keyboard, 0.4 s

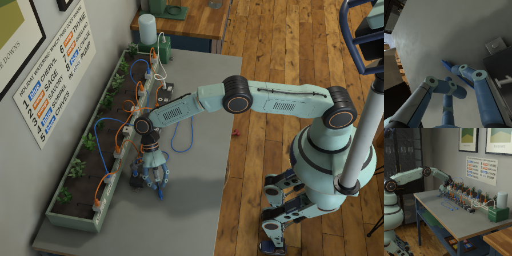R -123 1214 709, 16 81 -57, -21 59 78, 24, tips 0 26 110, 15 8 146, -15 9 147. Base. Camera 2072, 0 77 64, 100 -1 0

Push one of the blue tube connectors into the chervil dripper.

> d2 f5 s8 x1
